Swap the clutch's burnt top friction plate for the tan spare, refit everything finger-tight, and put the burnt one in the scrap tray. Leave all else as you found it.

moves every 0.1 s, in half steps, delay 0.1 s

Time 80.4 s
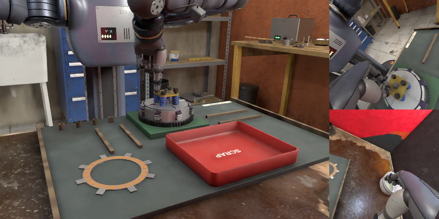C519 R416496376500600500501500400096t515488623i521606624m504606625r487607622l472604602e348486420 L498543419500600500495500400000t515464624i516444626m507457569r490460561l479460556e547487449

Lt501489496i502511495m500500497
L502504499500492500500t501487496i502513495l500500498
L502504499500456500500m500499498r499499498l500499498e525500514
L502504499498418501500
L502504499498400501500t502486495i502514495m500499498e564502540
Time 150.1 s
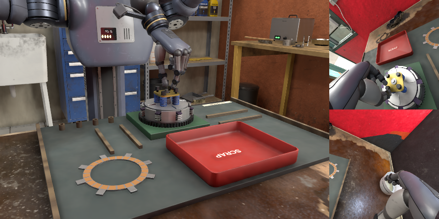C519 R416496376500600500501500400096t515488623i521606624m504606625r487607622l472604602e348487420 L506542422500600500424500565006t515469625i516442625m507454562r490457556l478459551e555455467

L501500502500606500500t500499500i500498500m500501505r501503505l501502506
L498500501500602500500m500502508r500501506e568524572
L500500500501588502500m500501505l500501503e541508557
L499500498501570502500i500499500m499499504r500500504l500500502e521494539
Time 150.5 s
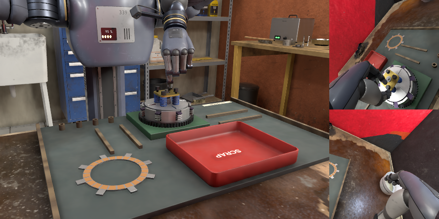C519 R417496376500600500501500400096t515488623i521606624m504606625r487607622l472604602e348487420 L506542422501600501506499600006t515468625i516439625m507456568r490460561l479461556e571459482

L499500498501562502500m499500502r500500502l500500502
L502500499501558502500m500501503r500500502
L501498497498556501500m500501503r500500502l501500502e525536510
L501498497498556501500e540572504
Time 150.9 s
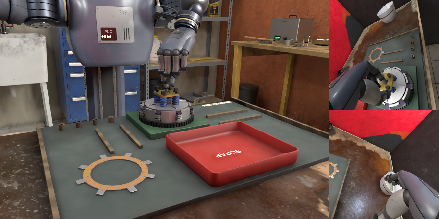C519 R416496376500600500501500400096t515488623i521606624m504606625r487607622l472604602e348487420 L506542422500600501553499585006t515468625i516438625m506456572r490459565l478461558e575458489

L502500499500556500500e536588495
L503502501500558500500e529586491
L501502502500570500500
L498500501500578500500
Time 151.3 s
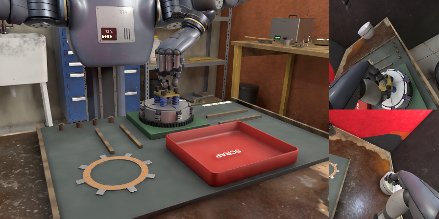C519 R417496376500600500501500400096t515488623i521606624m504606625r487607622l472604602e348487420 L506542422500600500583500555006t515468625i516438625m506457574r490460566l479461559e582475488

L498500501500588500500
L500500500499602498500e469536435
L500500500500608500500
L498502501500610500500e445516423
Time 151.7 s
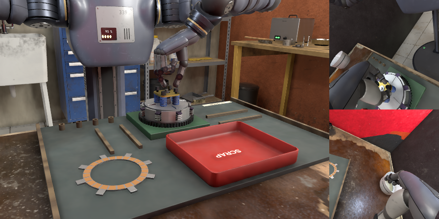C519 R417496376500600500501500400096t515488623i521606624m504606625r487607622l472604602e348487420 L506542422500600500600500502006t515468625i516438625m506457574r490460566l479461559e579487477

L500504500499610498500
L500502500499610498500e432504429
L500504500499610498500e432494438
L502504499499610496500t500499500e430478445
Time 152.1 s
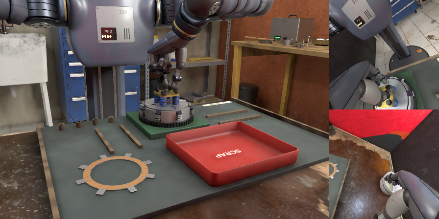C519 R417496376500600500501500400096t515488623i521606624m504606625r487607622l472604602e348487420 L506542422499600500560500420006t515468625i516438625m506457574r490460566l479461559e566490461

L502504499499610496500t500495500i500504500e431450458
L502504499499608496500e439448470
L503502501499580498500t500495500i500505500
L503502501501536497500t499500500i500505500
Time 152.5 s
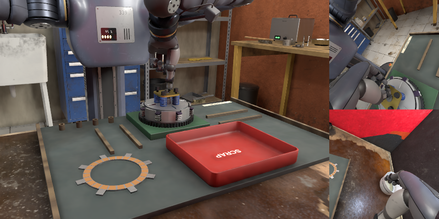C519 R416496376500600500501500400096t515488623i521606624m504606625r487607622l472604602e348487420 L506543422499600500482499402001t515465625i516440626m506457574r490460566l479461559e552483452

L502500499499508498500i501505500
Lt500494498i500504498m500500499r500500499
Lt501488496i501509496m500500497r500500497l500500498
L500502500500472500500t502483494i502513494
